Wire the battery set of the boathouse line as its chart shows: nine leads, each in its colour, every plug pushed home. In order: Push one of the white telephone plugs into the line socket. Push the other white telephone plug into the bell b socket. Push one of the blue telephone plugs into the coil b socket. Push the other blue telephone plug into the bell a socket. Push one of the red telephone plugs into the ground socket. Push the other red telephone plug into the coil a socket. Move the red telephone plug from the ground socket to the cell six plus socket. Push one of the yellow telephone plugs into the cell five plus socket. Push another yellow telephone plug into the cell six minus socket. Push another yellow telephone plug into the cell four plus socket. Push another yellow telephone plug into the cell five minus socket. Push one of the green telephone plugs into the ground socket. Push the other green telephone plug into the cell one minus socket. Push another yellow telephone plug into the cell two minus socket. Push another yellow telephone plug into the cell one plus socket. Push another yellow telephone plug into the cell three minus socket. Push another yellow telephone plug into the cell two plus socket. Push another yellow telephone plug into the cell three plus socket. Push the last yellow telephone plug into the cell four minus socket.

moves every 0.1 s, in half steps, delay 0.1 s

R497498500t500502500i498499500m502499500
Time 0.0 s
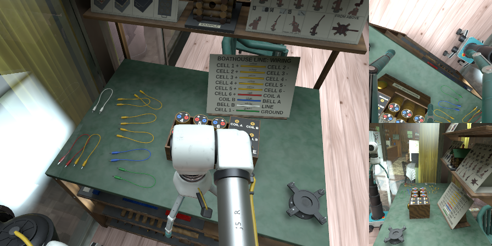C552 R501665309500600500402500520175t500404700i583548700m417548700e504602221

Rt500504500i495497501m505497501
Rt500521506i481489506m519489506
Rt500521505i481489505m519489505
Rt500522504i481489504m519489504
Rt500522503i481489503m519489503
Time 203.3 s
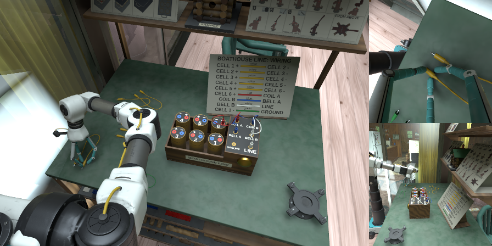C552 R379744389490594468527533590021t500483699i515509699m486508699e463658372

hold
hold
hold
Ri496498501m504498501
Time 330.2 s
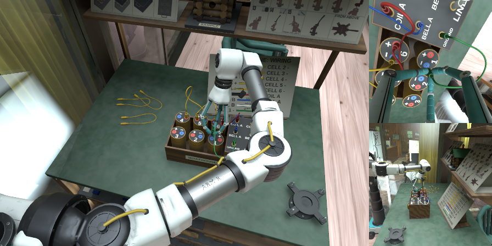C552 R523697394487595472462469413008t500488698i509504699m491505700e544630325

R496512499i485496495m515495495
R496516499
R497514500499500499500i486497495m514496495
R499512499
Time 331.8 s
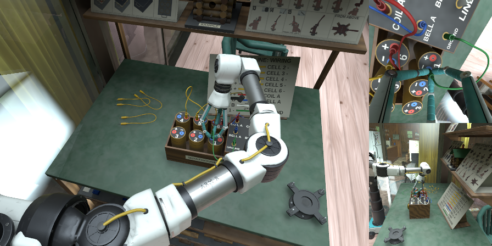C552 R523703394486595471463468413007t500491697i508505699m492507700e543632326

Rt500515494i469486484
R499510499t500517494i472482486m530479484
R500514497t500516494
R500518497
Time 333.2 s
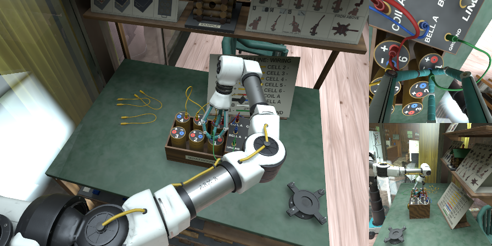C552 R523704394484594470463466413006t500492696i507506698m492508700e543634327

R500492497501500499500t500491503i507503501m493501500
R500468494511500494500t500491503i508504501m493502500
R495434493524500489500t500493502m495502500
R488394492537498483500t500496501i502501501m498501500
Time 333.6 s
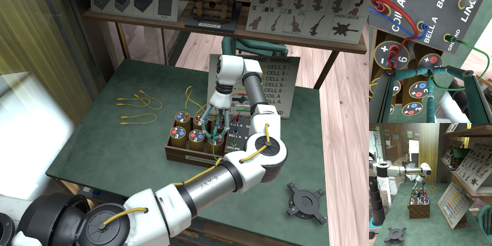C552 R524703394485594471463467413019t500484699i513508699m486508700e543633326

R477372493546494479500t500501500m501500500
R444384511540478485500i499499500e515456462
R409416531531460493500e496470507
R381454554517444502500e476480554
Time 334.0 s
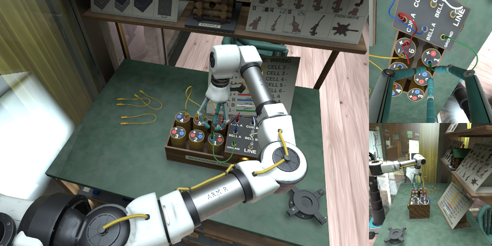C552 R521686395496600493465492407023t500482700i515509700m485509699e548626315

R367480566509436508500
R362492569505432513500
R360496567505430513500
R361500566505430513500
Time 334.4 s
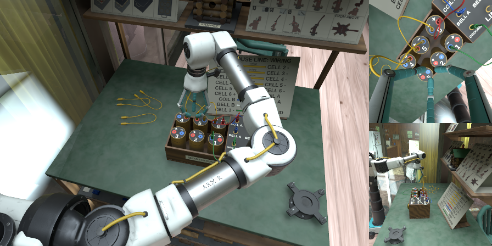C552 R501680405494600500498499400022t500482700i515509699m485509699e543623327

R361500566508432512500
R361500566508432512500
R361500566510432512500
R361508566512432514500
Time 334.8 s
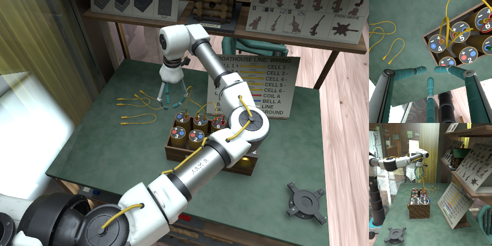C552 R478680417487599499537504407022t500482700i515509699m485509699e532624343

R364520566512432514500
R370540563513430515500
R377562558515430513500
R388584552518430513500
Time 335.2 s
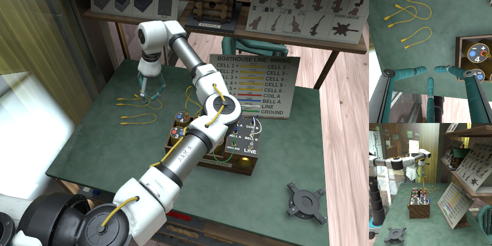C552 R455683428481598498570512429022t500482700i515509699m485509699e517627357

R396598549518432513500
R402606548519434515500
R403610547520434513500
R404612545520436513500
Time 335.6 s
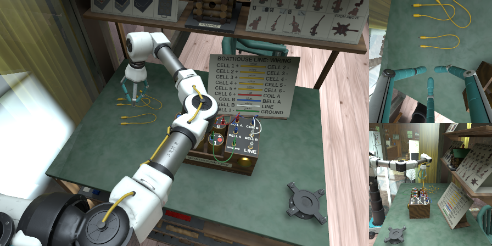C552 R437698437474596497590523464022t500482700i515509699m485509699e504636365

R410614542522440512500
R429624533517454511500
R450630522513468506500
R475620510
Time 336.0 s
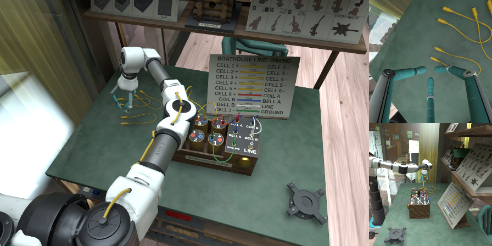C552 R422717445468595497595532499022t500482700i515509699m485509699e490647369

R489598503504492501500
R496560499
hold
hold
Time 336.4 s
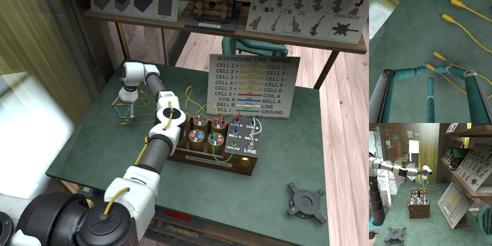C552 R419735446467594497594534507022t500482700i515509699m485509699e483656369

hold
hold
R491520498501502499500
R484538496
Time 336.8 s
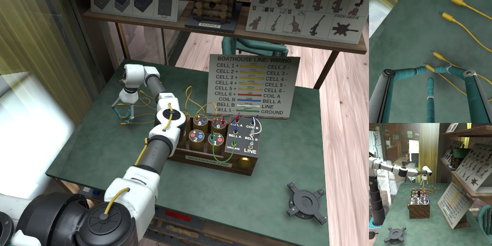C552 R418736446467594497594534507022t500482700i515509699m485509699e483656369

R483546495
R490536496
R497524497
R499518499
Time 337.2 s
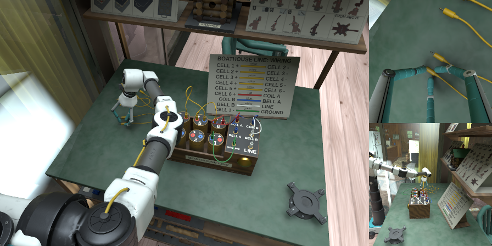C552 R416742446467594498594533507022t500482700i515509699m485509699e481659369

R496512499
R493506499
R493504496
R491504495
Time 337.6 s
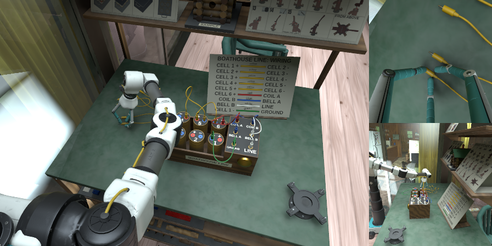C552 R416744446467594498594533507022t500483700i515509699m485509699e480660369

R493504496
Rm499500500
hold
hold
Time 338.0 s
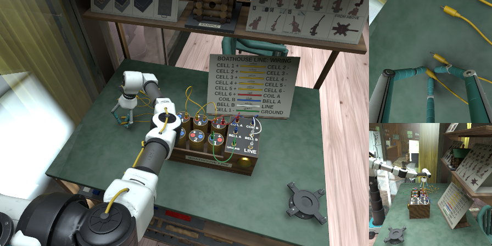C552 R416744446467594498594533507021t500483700i515508699m486509699e479660369

hold
hold
Ri496498501m504498501
Rm503498501
Rm503498501
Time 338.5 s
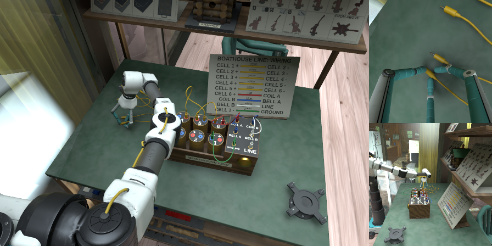C552 R416744446467594498594533507021t500483700i514508700m486508699e479660369

Ri495498500m504498500
Ri495497499m505498500
Ri495498499m506498500
hold
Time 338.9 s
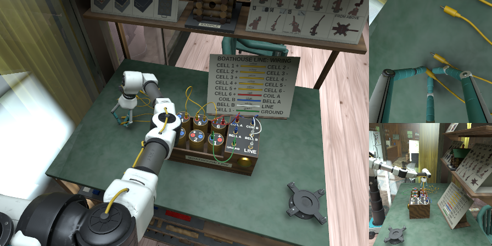C552 R416744446467594498594533507015t500482700i510505700m489506700e479660369

hold
Ri500500499m504499500
Ri501502499
Ri502503499
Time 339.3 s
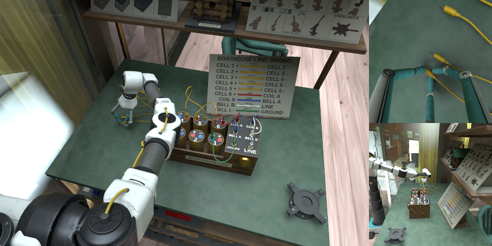C552 R416744446467594498594533507014t500482700i510505700m490505701e479660369

Ri500502499
Ri498501499m502500500
Ri496498499
Rt500505499i495497499m503500499
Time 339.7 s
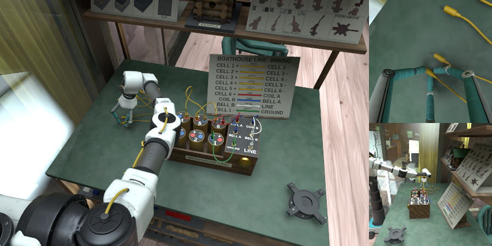C552 R416744446467594498594533507016t500482700i512508699m491505701e479660369

Rt500507499i496496500
hold
Rt500506499i497495500
Rt500506499i496495499
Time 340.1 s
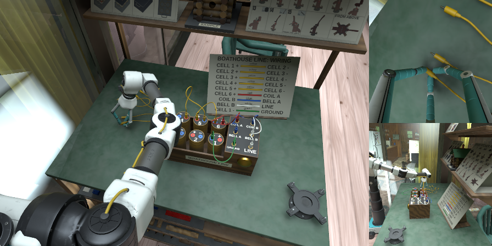C552 R415744446467594498594533507014t500484700i511506700m490506701e479660369

Ri495496498
hold
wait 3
R490486496509492476500i493497497m508495496
R480470495518484454500t500508497i488494495m512492494
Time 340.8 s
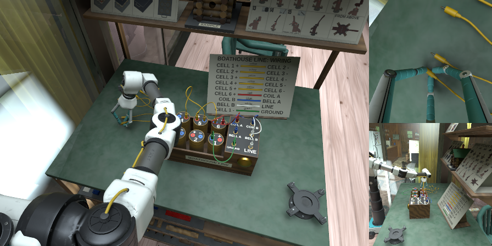C552 R415744446467594498594533507013t500485700i510505700m490506701e479660369

R469464493522476434500t500509497m512493495
R467468492522474428500
R467482492519472426500t500505499i489496496
R470490494518472424500
